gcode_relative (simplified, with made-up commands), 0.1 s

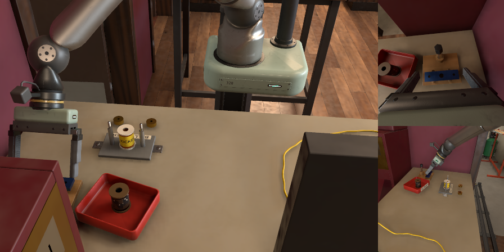R 661 -381 60, 58 1 -81, 2 -100 0, 110. Camera 1155 -41 601, -77 -8 -63, -11 99 1

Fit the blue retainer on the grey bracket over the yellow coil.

G91 G1 X0.0 Y0.0 Z-3.4
